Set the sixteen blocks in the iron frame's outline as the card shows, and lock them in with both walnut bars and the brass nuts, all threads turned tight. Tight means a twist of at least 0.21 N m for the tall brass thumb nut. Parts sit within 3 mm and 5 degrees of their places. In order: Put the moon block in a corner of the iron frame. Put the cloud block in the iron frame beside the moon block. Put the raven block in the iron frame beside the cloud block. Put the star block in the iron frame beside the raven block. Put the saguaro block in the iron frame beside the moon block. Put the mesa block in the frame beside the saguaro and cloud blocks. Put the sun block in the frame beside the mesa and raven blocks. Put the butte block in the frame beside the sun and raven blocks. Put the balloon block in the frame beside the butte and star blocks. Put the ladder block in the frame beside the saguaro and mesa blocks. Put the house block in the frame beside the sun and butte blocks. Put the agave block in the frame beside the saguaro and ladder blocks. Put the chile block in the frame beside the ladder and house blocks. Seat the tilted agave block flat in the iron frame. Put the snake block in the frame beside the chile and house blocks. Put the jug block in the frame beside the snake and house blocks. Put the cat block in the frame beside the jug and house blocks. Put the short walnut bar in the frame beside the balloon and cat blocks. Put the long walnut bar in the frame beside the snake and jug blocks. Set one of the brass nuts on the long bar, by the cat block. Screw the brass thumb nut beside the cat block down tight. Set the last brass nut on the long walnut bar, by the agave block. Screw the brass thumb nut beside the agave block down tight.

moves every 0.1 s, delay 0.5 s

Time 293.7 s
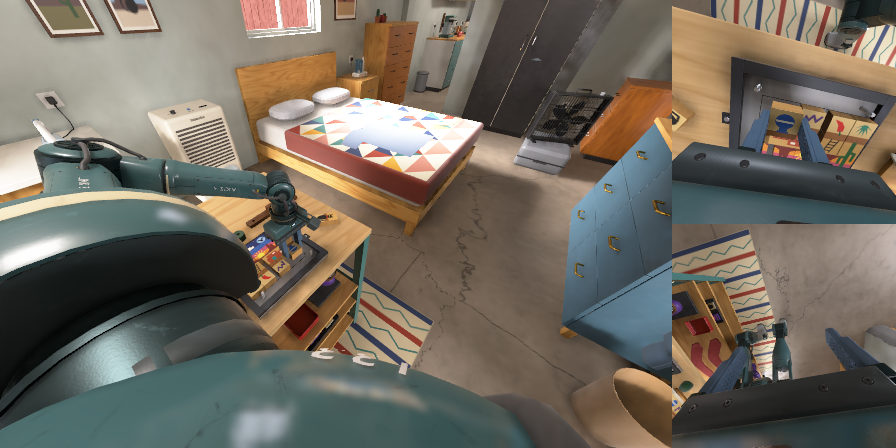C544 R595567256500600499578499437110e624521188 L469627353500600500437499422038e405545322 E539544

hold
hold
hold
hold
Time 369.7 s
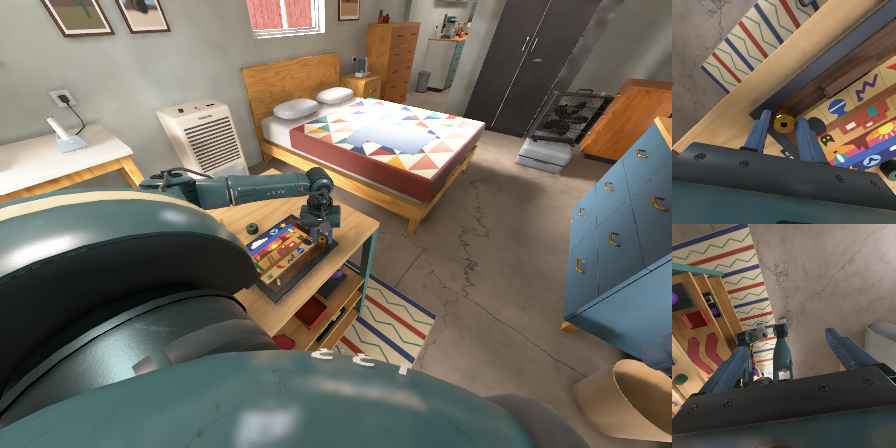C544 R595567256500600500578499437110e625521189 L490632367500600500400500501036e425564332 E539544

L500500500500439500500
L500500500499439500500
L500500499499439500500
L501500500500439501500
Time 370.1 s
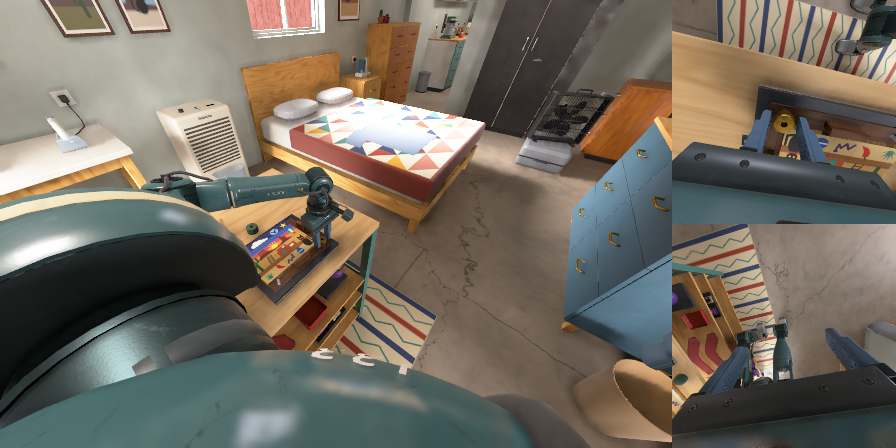C544 R595567256500600500578499437110e625521189 L490632367500600500436500423036e425566331 E539544

L500500500500439501500
L500500500500439500500
L500500500500438500500
L500500500499438500500
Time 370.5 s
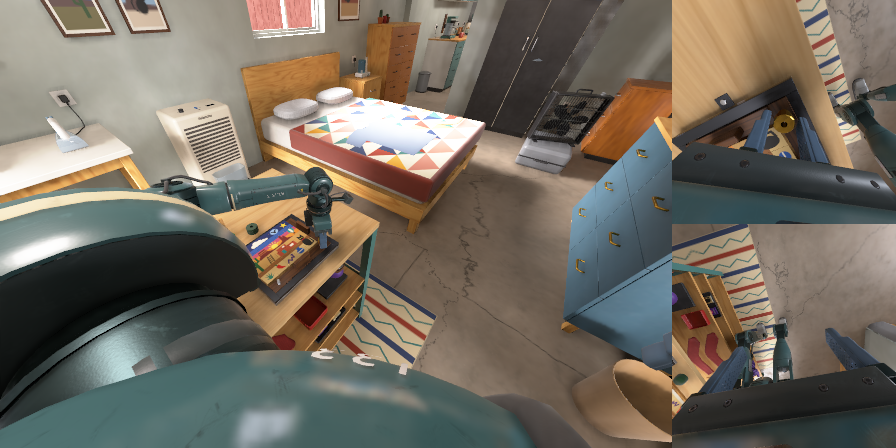C544 R595567256500600500578499437110e625521189 L490632367500600500531500405036e424567331 E539544

L500500501499439500500
L500501500500439501500
L500500500500439501500
L500500500500439500500
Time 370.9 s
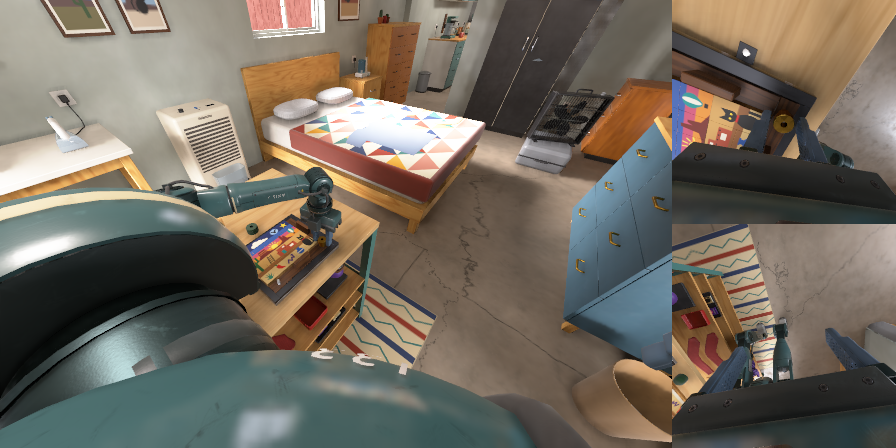C544 R595567256500600500578499437110e625521189 L490632367500600500593500464036e425570330 E539544

L500500500500439500500
L500500499499447500464
L500500500500488500500
L500500500500533500500
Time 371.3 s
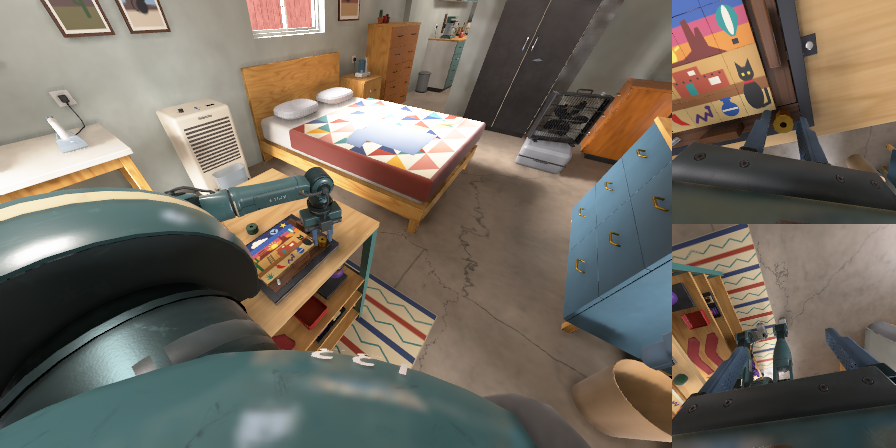C544 R595567256500600500578499437110e625521189 L490632367500600500586500551036e425572328 E539544

L500500500500556500500
L500500500500561500500
L500500500501561500500
L500500501501561499500
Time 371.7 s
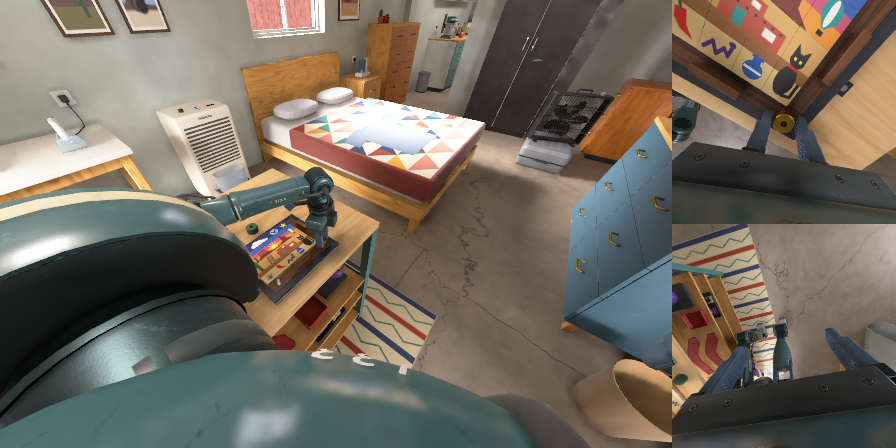C544 R595567256500600500578499437110e625521189 L490632367500600500530500595033e426576327 E539544

L500500501500561499500
L500501501500561499500
L500501501501561499500
L501501501501561499500
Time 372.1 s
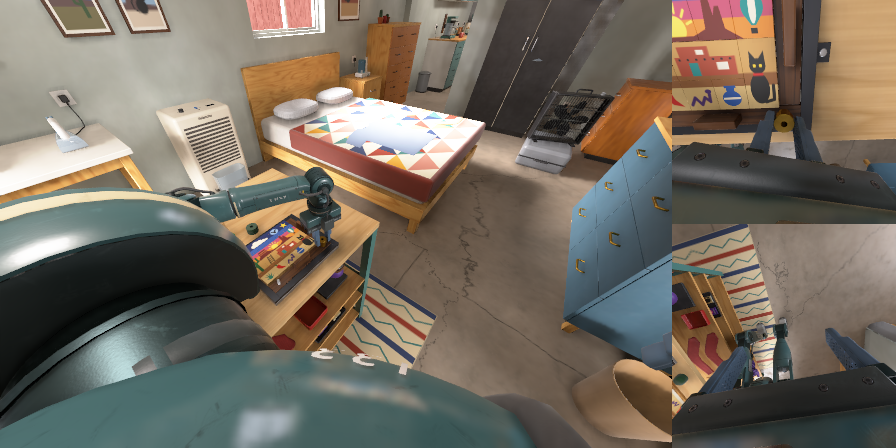C544 R595567256500600500578499437110e625521189 L490632367500600500587500549027e426573328 E539544

L501501500500561499500
L501501500500561499500
L501500500500561499500
L501500500500561499500
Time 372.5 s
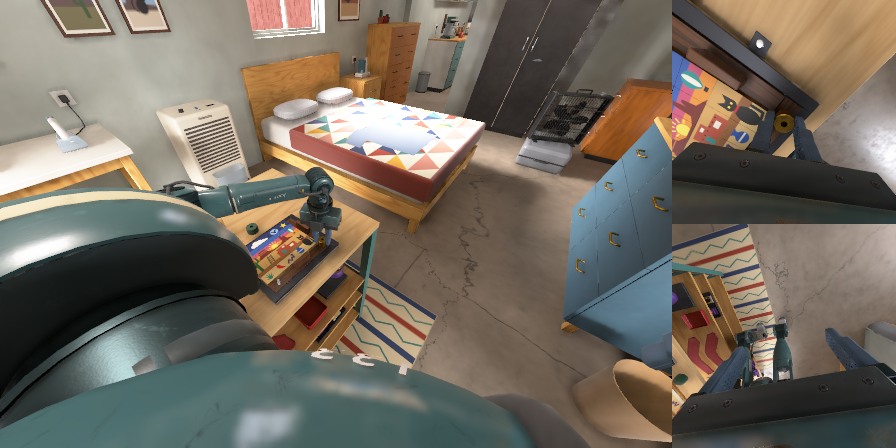C544 R595567256500600500578499437110e625521189 L490632367500600500593500463027e425570330 E539544

L501500500500561499500
L501500500500561499500
L501500500500561499500
L501500500500561499500
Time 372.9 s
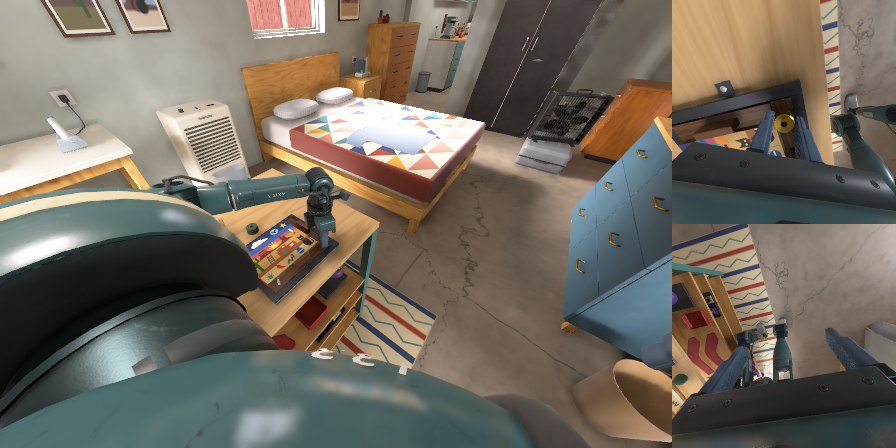C544 R595567256500600500578499437110e625521189 L490632367499600500530500405027e425568331 E539544

L501500500500562499500
L501500500500561499500
L501500500500561499500
L500500500500561499500
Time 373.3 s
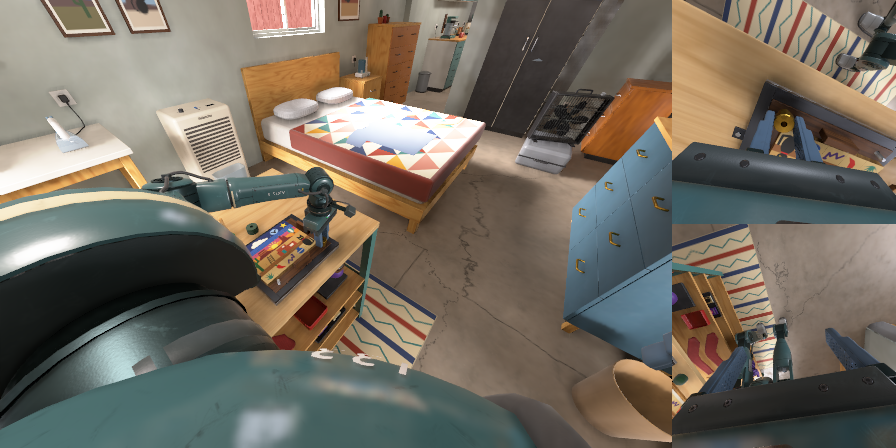C544 R595567256500600500578499437110e625521189 L490632367500600500445500416027e425566331 E539544

L500500500501561499500
L500500500501558499500
L500500500500537500500
L500500500500515499500
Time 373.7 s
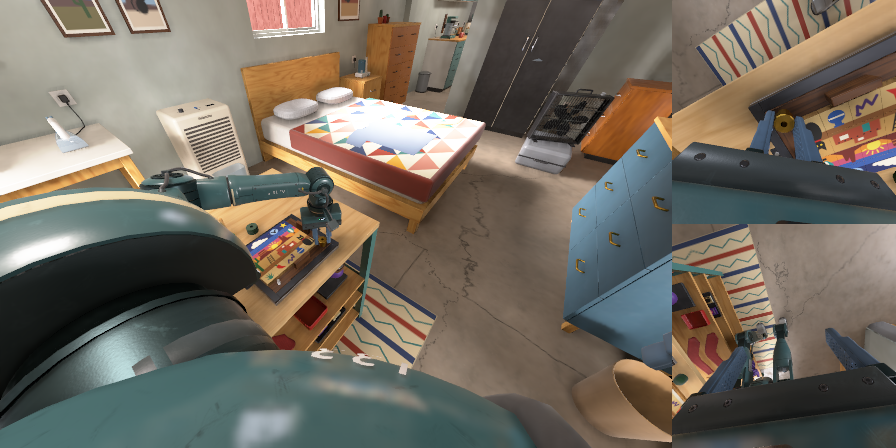C544 R595567256500600500578499437110e625521189 L490632367499600500400499490027e425564332 E539544

hold
L500500500500501500500
hold
hold
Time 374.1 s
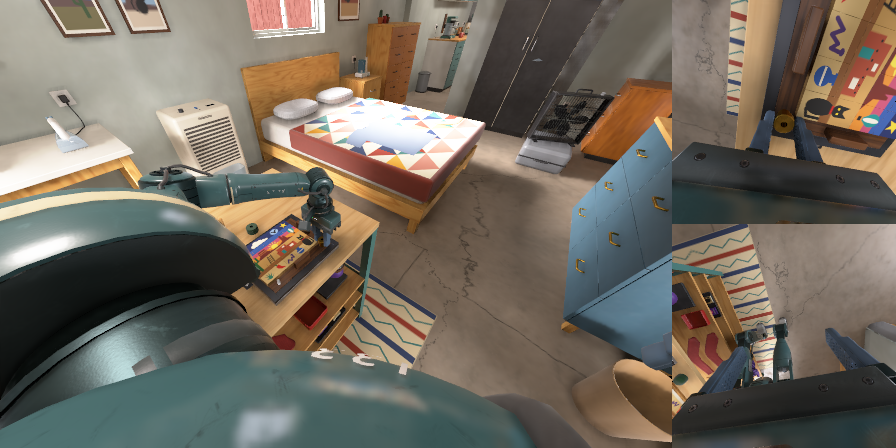C544 R595567256500600500578499437110e625521189 L490632367500600500425499567027e425563333 E539544

L500500500499476500510
L500500500499452500509
L500500500500441500500
L500501500500444501500
L500501500500464500500
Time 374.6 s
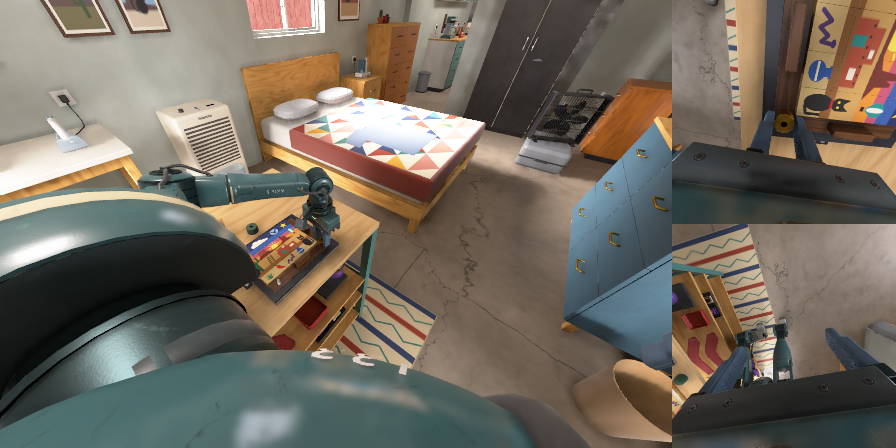C544 R595567256500600500578499437110e625521189 L490632367500600500429500571027e425562333 E539544

L500500500500486500464
L500499500500498500500
hold
hold
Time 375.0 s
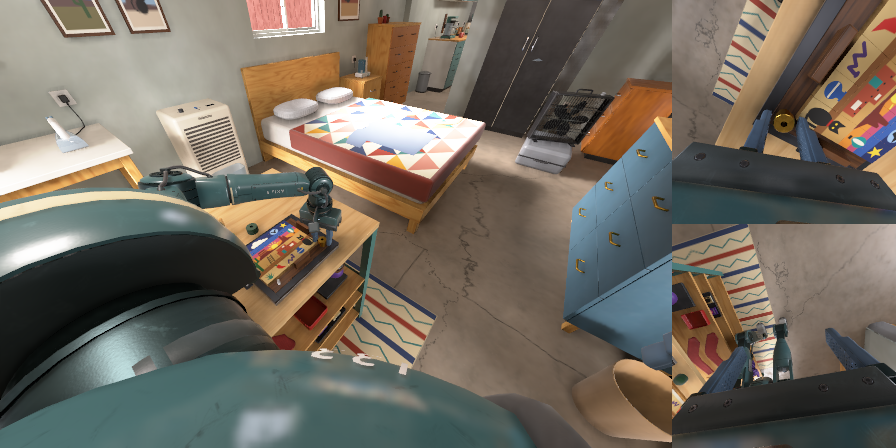C544 R595567256500600500578499437110e625521189 L490632367500600500403500523036e425563332 E539544

L500500500500505500500
L500500500500525500500
L500500500500546500500
L500500500500549499500
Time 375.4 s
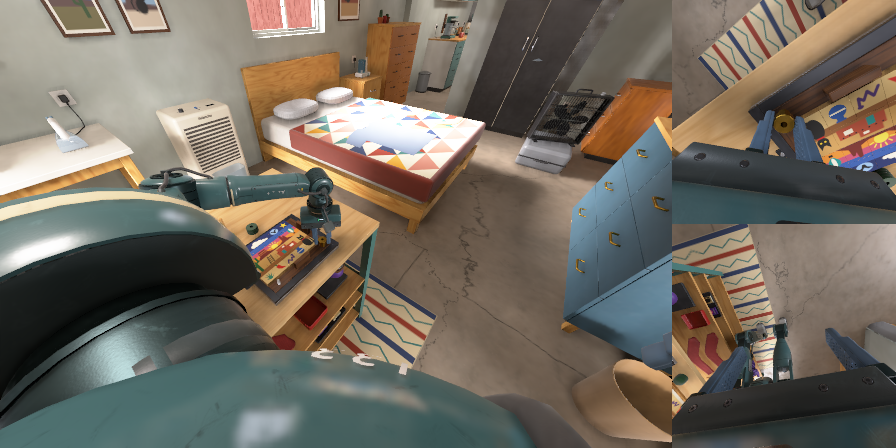C544 R595567256500600500578499437110e625521189 L490633367500600500400500491027e425564332 E539544

L500500500500539499500
L500500500500522500500
hold
L500500500500502500500
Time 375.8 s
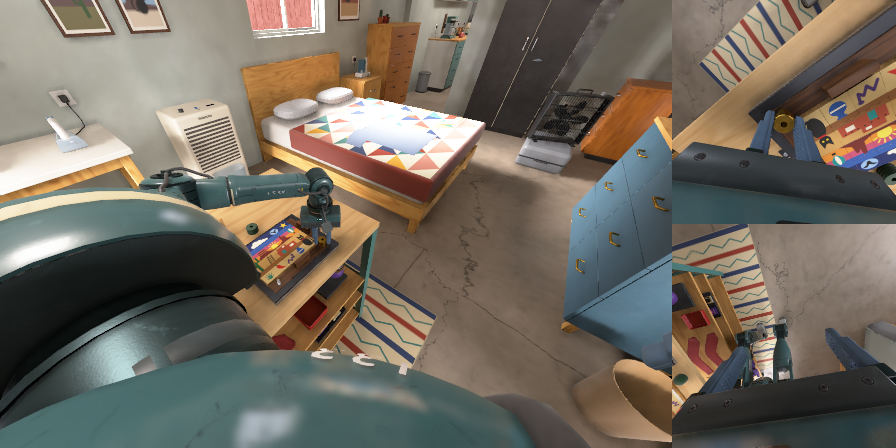C544 R595567256500600500578499437110e625521189 L490633367500600500400500505028e425564332 E539544

hold
hold
L500500500500477500510
L500499500500453500509
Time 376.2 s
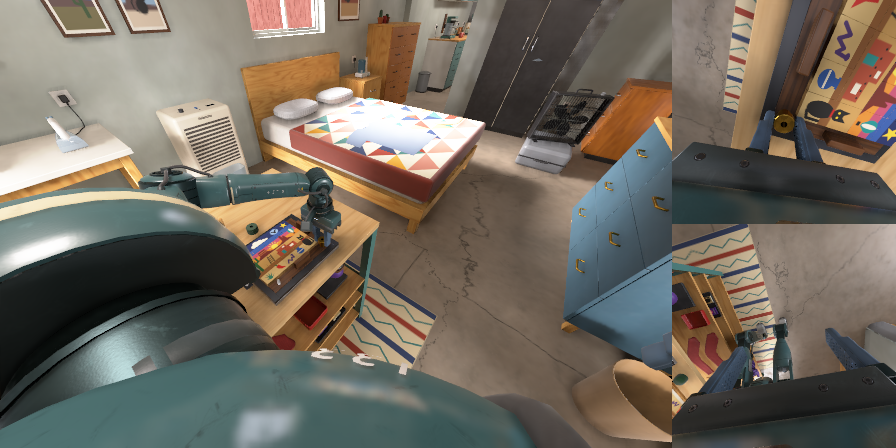C544 R595567256500600500578499437110e625521189 L490633367500600500417500556028e425563333 E539544

L500500499500443500500
L500500499500443500500
L500500500499443500500
L501500500499443500500
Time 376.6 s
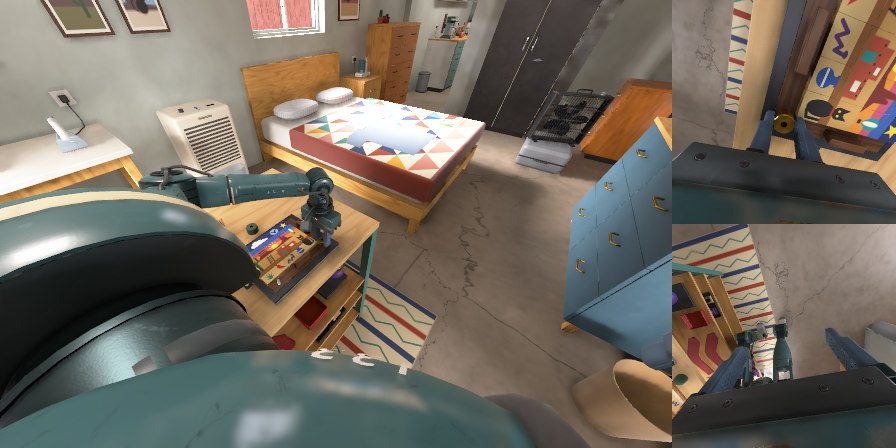C544 R595567256500600500578499437110e625521189 L490633367500600500418500557027e425563333 E539544

L500500500499443500500
L500500500500443500500
L500500500500443501500
L500500500500442501500
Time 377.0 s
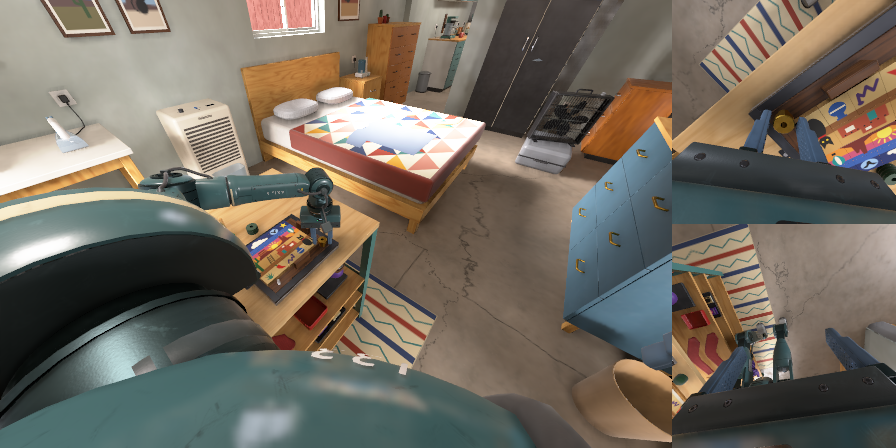C544 R595567256500600500578499437110e625521189 L490633367500600500401500487036e424564332 E539544

L500500501500442500500
L500500500500450500464
L500500499500490500500
L500500500500534500500
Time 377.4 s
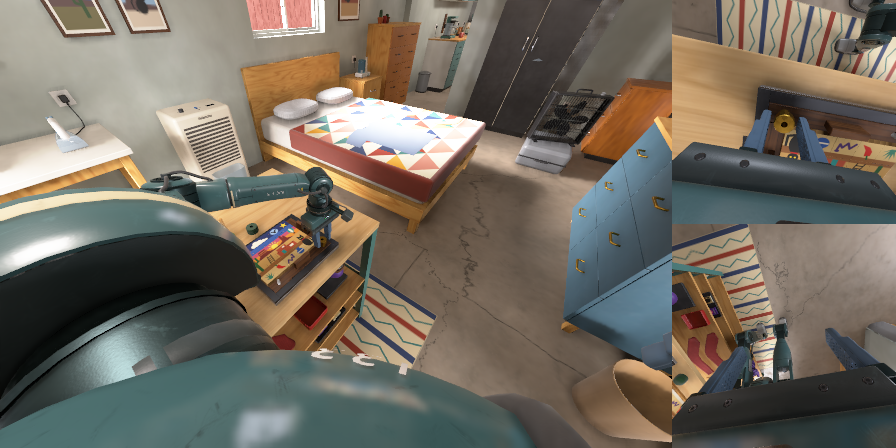C544 R595567256500600500578499437110e625521189 L490632367500600500435500424036e425565331 E539544

L500500500500556500500
L500500500500560500500
L500500500500560499500
L500500500500560499500
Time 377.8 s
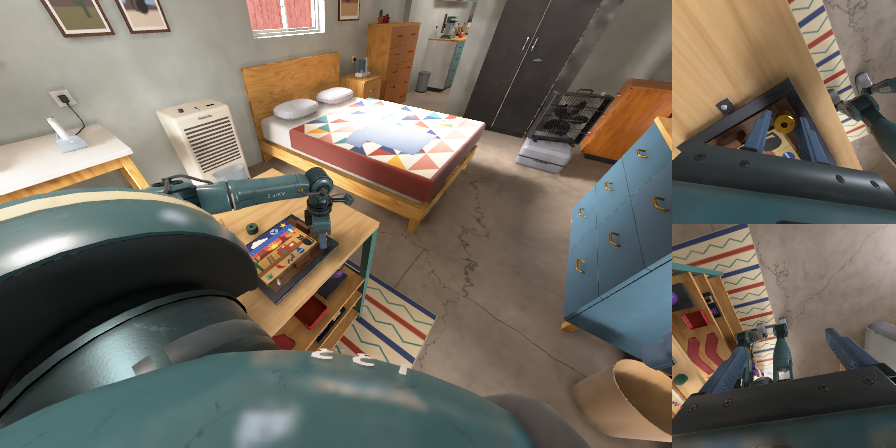C544 R595567256500600500578499437110e625521189 L490632367500600500520500402036e425567331 E539544

L500500500500560500500
L500500500501557500500
L500500500500536500500
L500500500500514500500
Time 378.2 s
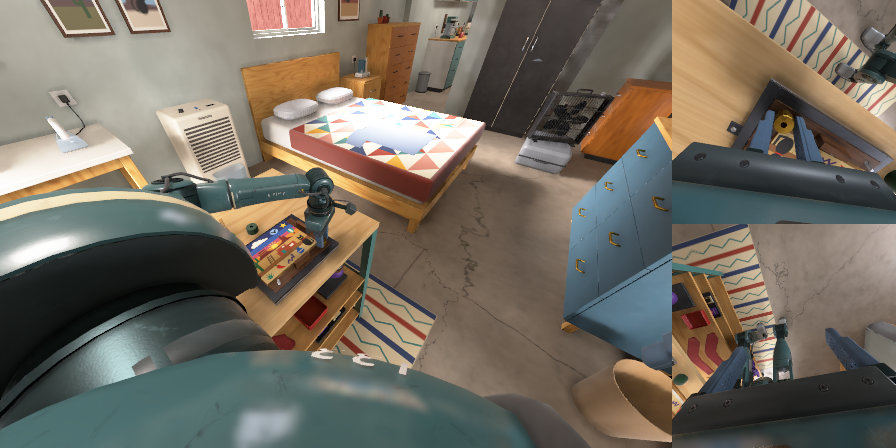C544 R595567256500600500578499437110e625521189 L490633367500600500457500410028e425566331 E539544

hold
hold
L500500500500501500513
hold
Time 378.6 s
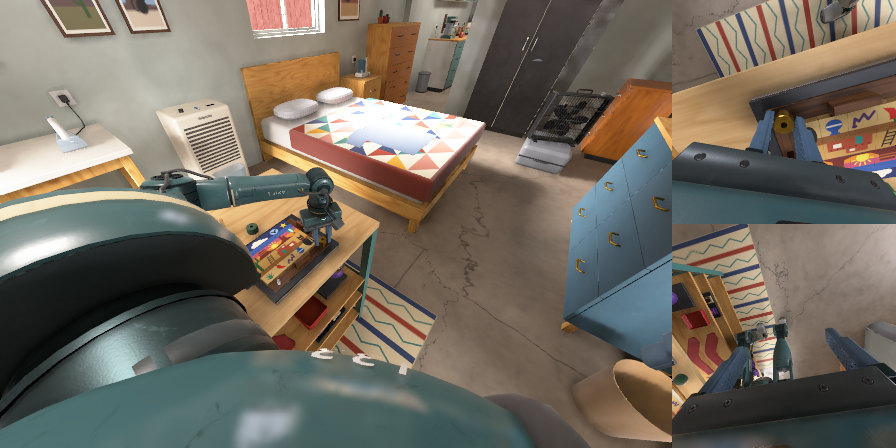C544 R595567256500600500578499437110e625521189 L490633367500600500404500472028e425564332 E539544

hold
hold
L500499500
L500495501
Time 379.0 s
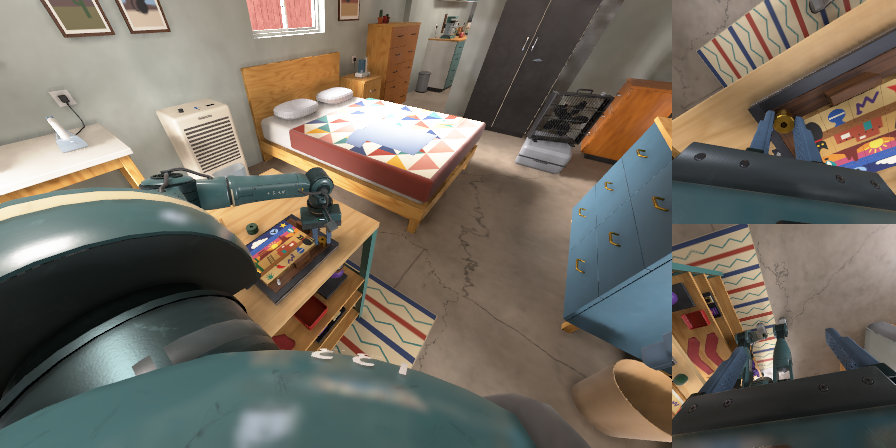C544 R595567256500600500578499437110e625521189 L490633367500600500401500483027e425564332 E539544

L500490501500499500500
L500485501
L500481501500499500500
L497480502500497500500
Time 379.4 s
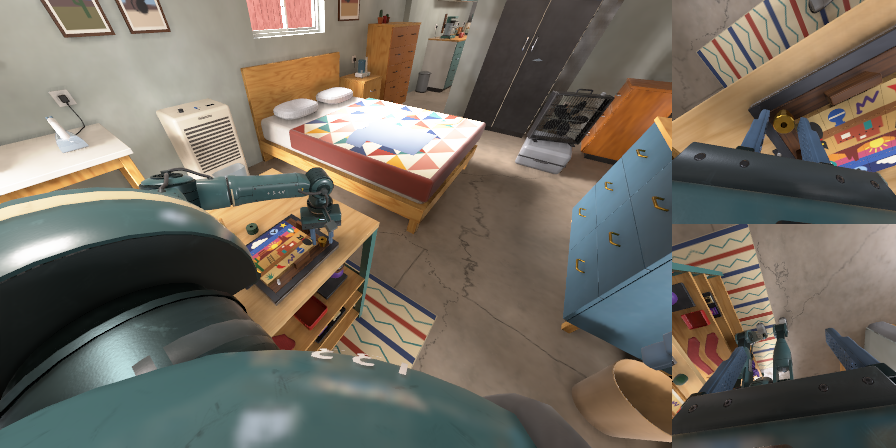C544 R595567256500600500578499437110e625521189 L490633367500600500401500484040e425564332 E539544

L493482504501494500500
L483487509503485500500
L473493515505474500500
L462499521507464499500
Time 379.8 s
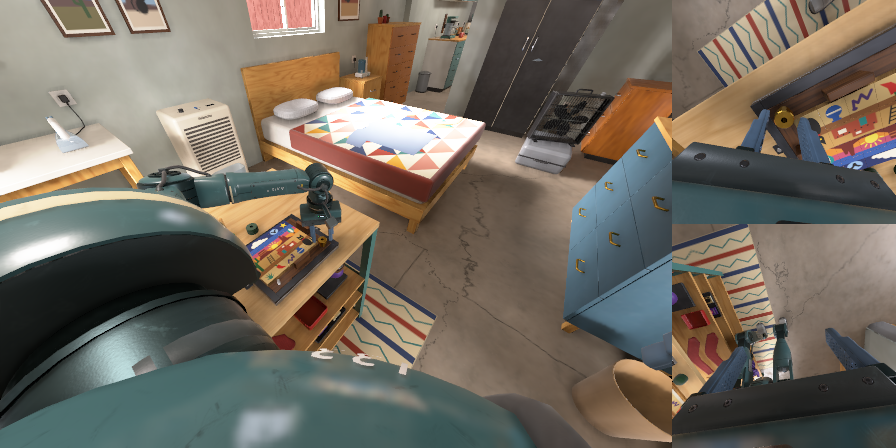C544 R595567256500600500578499437110e625521189 L490629367500600500401500483040e424563332 E539544

L454501526508457498500
L449502529509453496500
L448503529509452495500
L448503529510452493500
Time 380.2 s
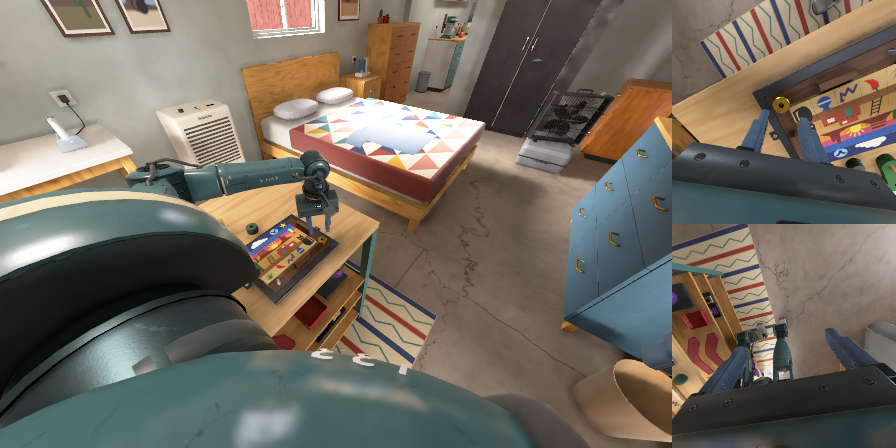C544 R595567256500600500578499437110e625521189 L486621369500600502404500472040e421559332 E539544

L449503529510452492500
L449503529510453490500
L449503529510453488500
L449502528511454487500
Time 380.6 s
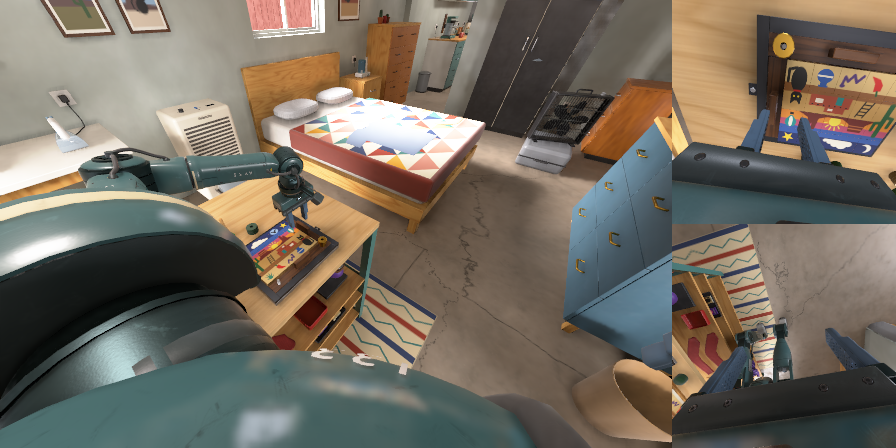C544 R595567256500600500578499437110e625521189 L468621379498599513436509423040e411551326 E539544

L449502528511454486500
L449502528511455484500
L449502529511455483500
L448502529511456481500
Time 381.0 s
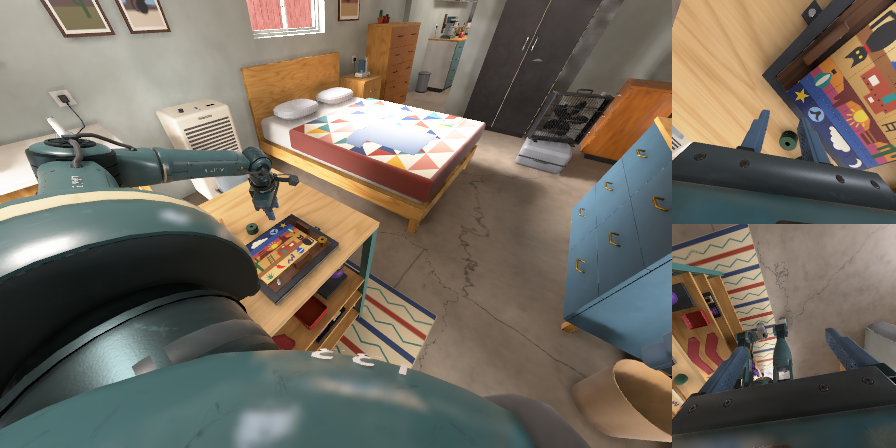C544 R595567256500600500578500437110e625521189 L446623391497597526502526403040e405543322 E539544

L450503528512458480500
L453502526511461481500
L460502522509467483500
L473501515507477488500
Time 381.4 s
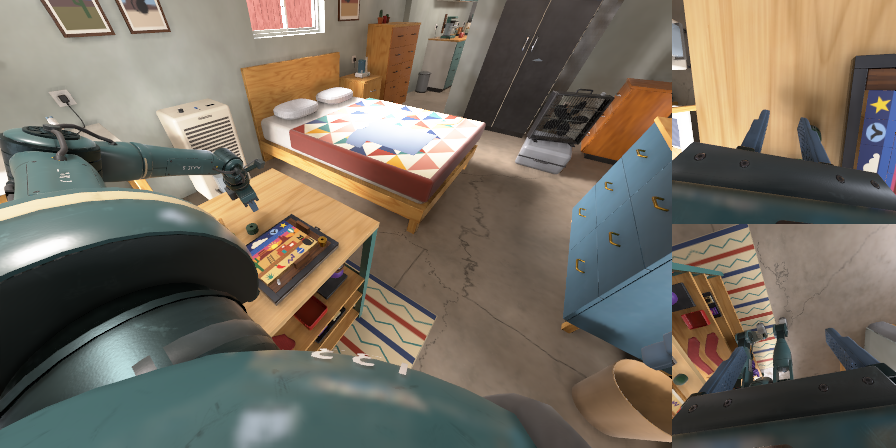C544 R595567256500600500578500437110e625521189 L424624403495592538567531432040e403539320 E539544

L484501509504486492500
L493500505502494496500
L498500502
hold
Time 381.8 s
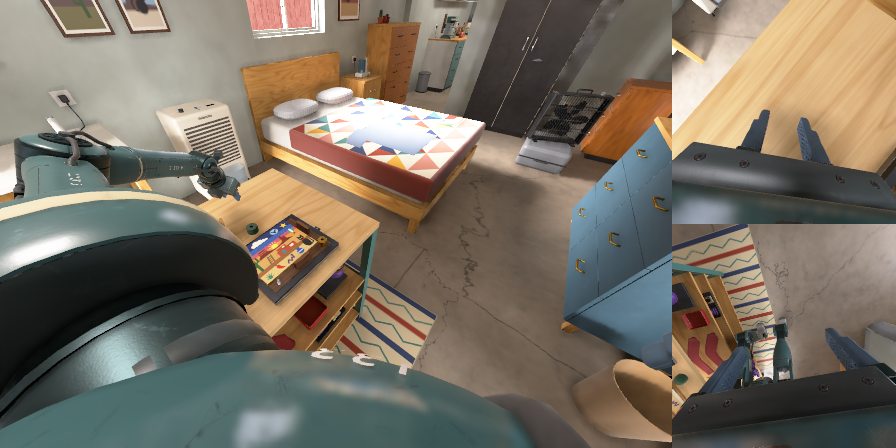C544 R595567256500600500578500437110e625521189 L403624415493587550599513490040e404543321 E539544

hold
B496500504
B484502517
B468503534
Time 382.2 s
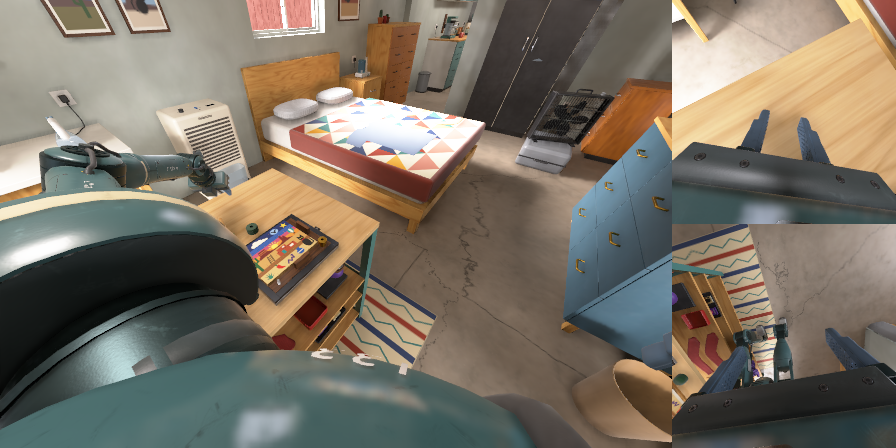C544 R595567256500600500578499437110e625521189 L394625419493584554599500514040e405547322 E539544

B454503549
B447503556
B447503556
B454503549
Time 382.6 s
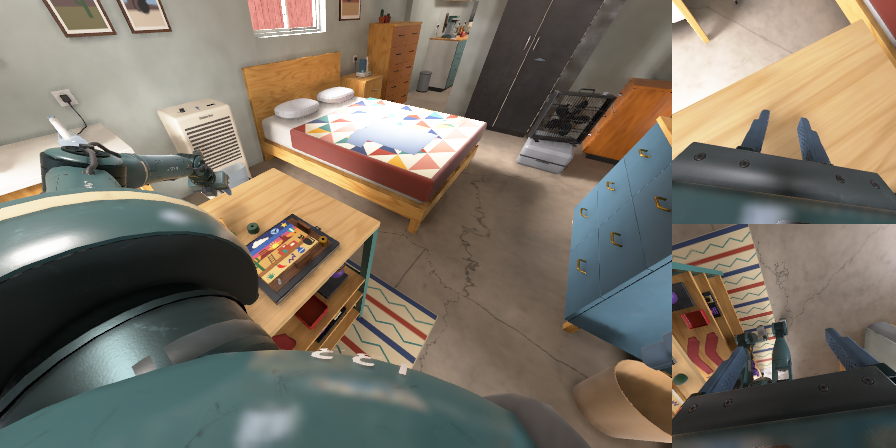C544 R594567256500600499578500437110e624521188 L394625419492584554599500514040e406547323 E539544

B466503537
B483502519
hold
hold
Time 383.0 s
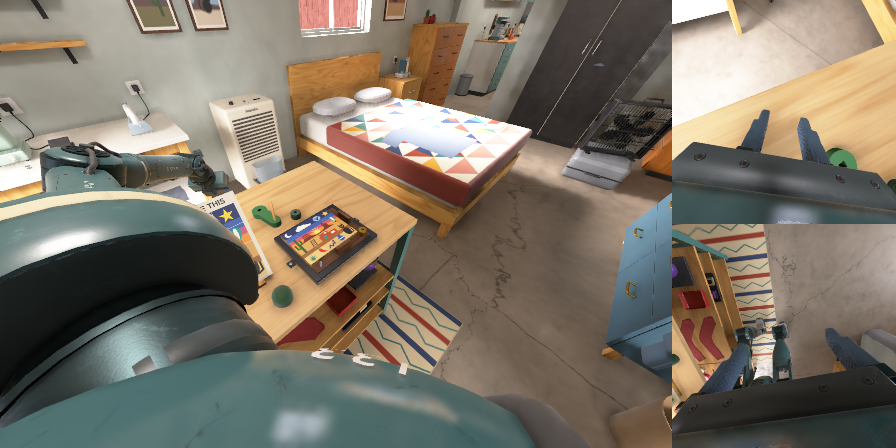C544 R595567256500600499578499437110e626521188 L394625419492584554599500514040e410547326 E539544

hold
hold
hold
hold
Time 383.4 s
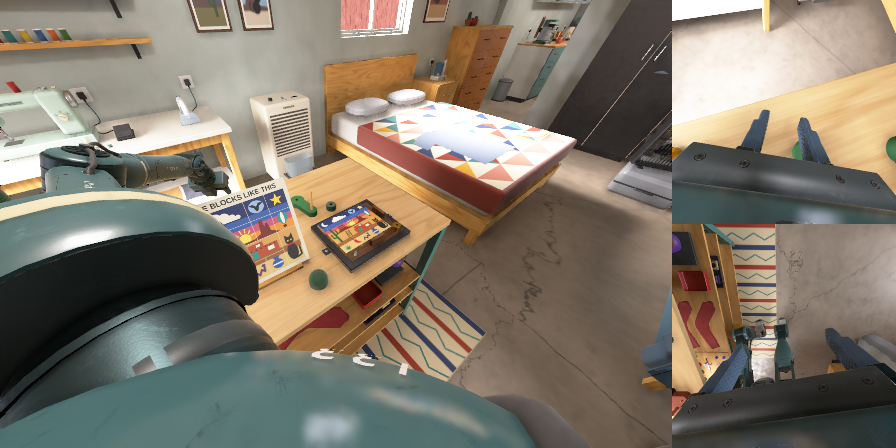C543 R595566256501600500578499437110e625521189 L395625420493584554599499514040e406547323 E540544

hold
B495501500
B483504501
B468509502
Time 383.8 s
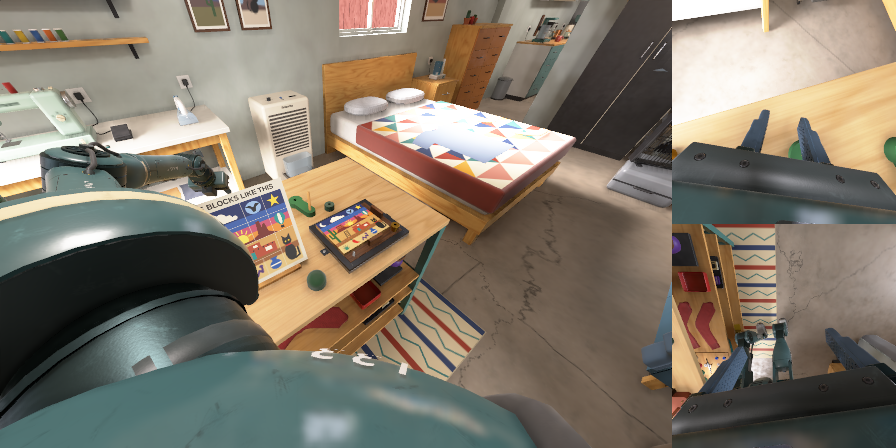C544 R595567256500600500578499437110e625521189 L394625419493584554599500514040e406547322 E539544

B455512503
B447514504
B444514504
B446514504
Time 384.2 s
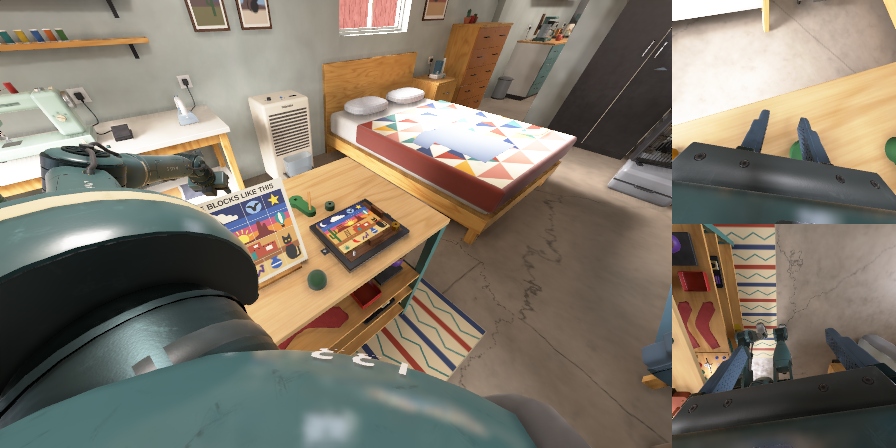C544 R594567256500600499578500437110e625521189 L394625419492584554599500514040e405547322 E539544

B452512503
B464510503
B479506502
hold
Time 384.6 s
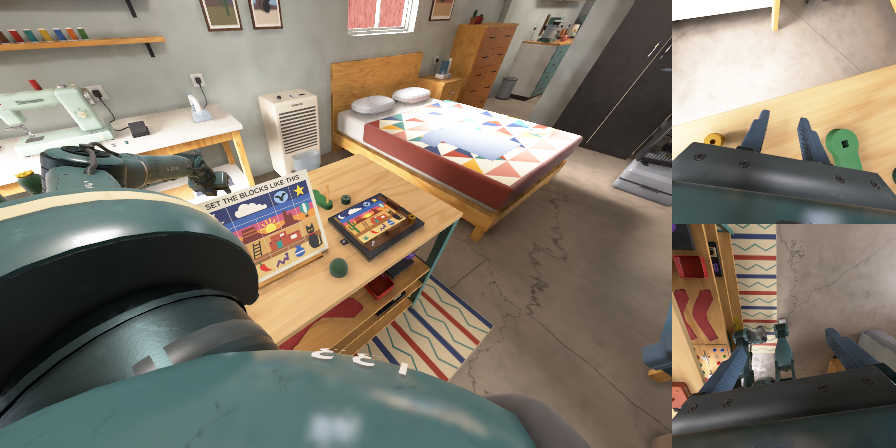C544 R595567256500600499578499437110e627521190 L394625419492584554599500514040e408547324 E539544

hold
hold
hold
hold
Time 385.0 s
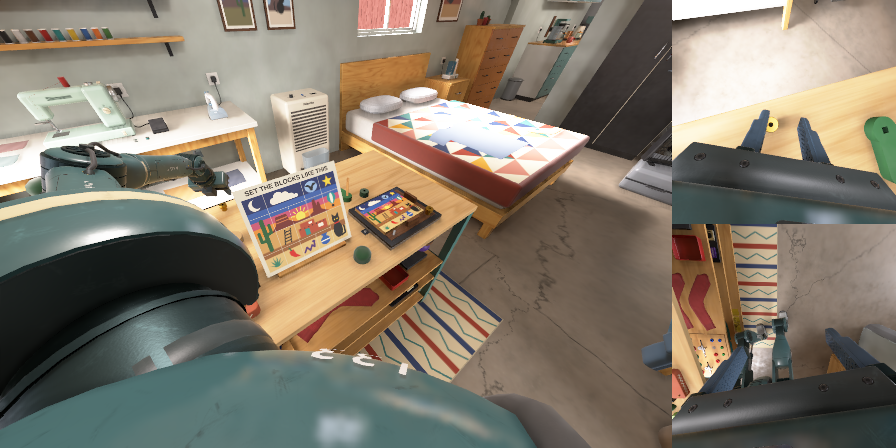C543 R595566256501600500578499437110e626521190 L394625420493584554599500514040e407547323 E540544

hold
hold
L494502497
L490504494
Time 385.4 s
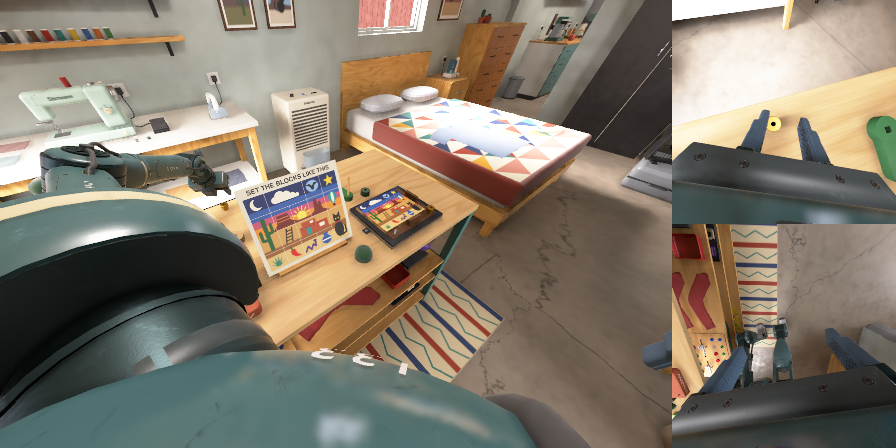C544 R595567256500600500578499437110e624521189 L394625419492584554599500514040e405547322 E539544

L492508495
L497512498
L500519499
L500523500
L500522500
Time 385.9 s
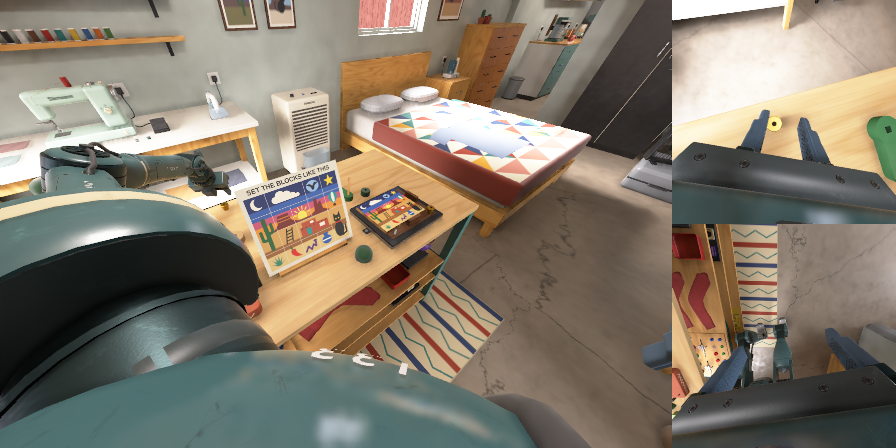C544 R595567256500600500578499437110e625521189 L393625419493584554599500514040e405547322 E539544

L500517500
L500511500
L500506500
hold
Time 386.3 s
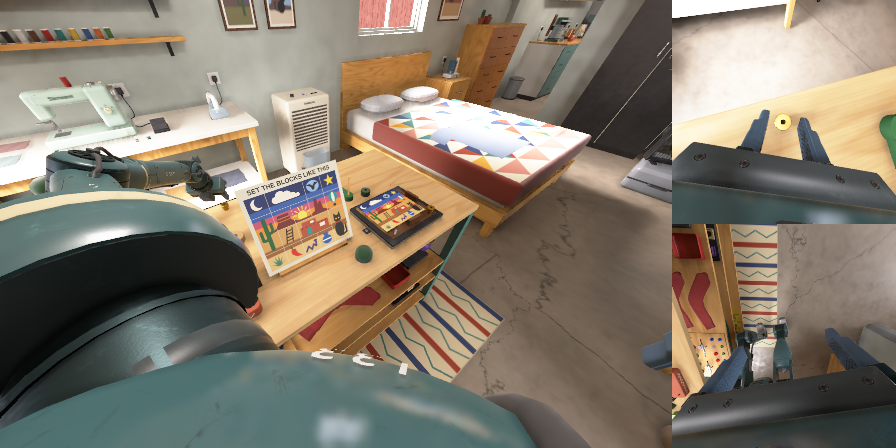C544 R595567256500600500578499437110e625521189 L391630418493584554599500514040e406550322 E539544

hold
hold
L500500500500500500477
hold
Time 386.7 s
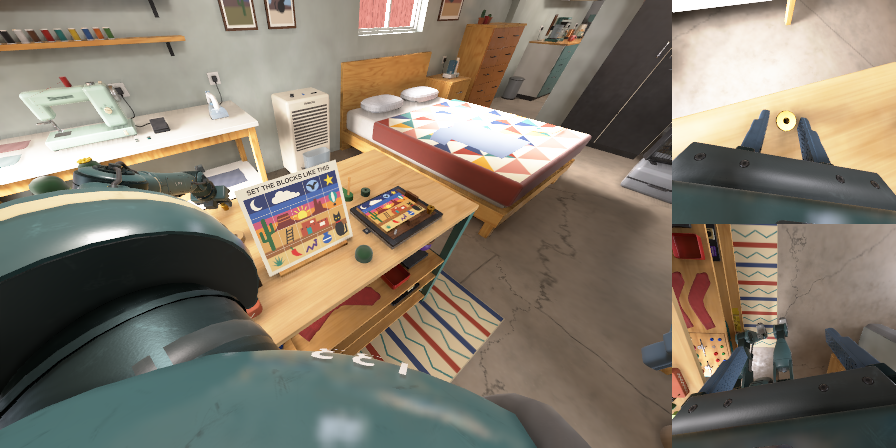C544 R595567256500600500578499437110e625521189 L391638418493584554599500514040e409556323 E539544

hold
hold
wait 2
L500497500
L500493500
